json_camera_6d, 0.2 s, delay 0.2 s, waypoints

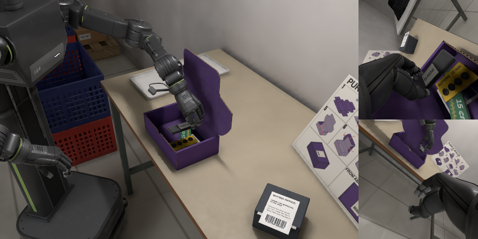R -334 144 910, 12 77 62, 91 -33 24, 26, tips 13 20 104, 18 59 106, 4 58 105, -11 59 102, -23 61 92. L 42 12 1113, 26 72 64, -47 -49 74, 30, tips 13 -13 105, 19 -55 107, 3 -55 105, -11 -47 102, -23 -48 92. Base. Camera 802, -3 -80 -60
{"right": {"position": [-0.334, 0.144, 0.910], "rotation": [-0.394, -0.541, 0.743, 0.912, -0.333, 0.241], "gripper": 0.026, "thumb": [0.013, 0.020, 0.104], "index": [0.018, 0.059, 0.106], "middle": [0.004, 0.058, 0.105], "ring": [-0.011, 0.059, 0.102], "little": [-0.023, 0.061, 0.092]}, "left": {"position": [0.042, 0.012, 1.113], "rotation": [-0.841, 0.497, -0.213, -0.473, -0.486, 0.735], "gripper": 0.030, "thumb": [0.013, -0.013, 0.105], "index": [0.019, -0.055, 0.107], "middle": [0.003, -0.055, 0.105], "ring": [-0.011, -0.047, 0.102], "little": [-0.023, -0.048, 0.092]}, "base": [0.000, 0.000, 0.000]}

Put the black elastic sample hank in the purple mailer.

{"right": {"position": [-0.334, 0.144, 0.910], "rotation": [-0.398, -0.537, 0.744, 0.910, -0.334, 0.246], "gripper": 0.025, "thumb": [0.013, 0.020, 0.104], "index": [0.018, 0.059, 0.105], "middle": [0.004, 0.058, 0.105], "ring": [-0.011, 0.059, 0.102], "little": [-0.023, 0.060, 0.092]}, "left": {"position": [0.043, 0.046, 1.140], "rotation": [-0.834, 0.504, -0.223, -0.486, -0.481, 0.730], "gripper": 0.014, "thumb": [0.014, -0.030, 0.101], "index": [0.017, -0.041, 0.103], "middle": [0.004, -0.049, 0.104], "ring": [-0.011, -0.047, 0.102], "little": [-0.023, -0.048, 0.092]}, "base": [0.000, 0.000, 0.000]}
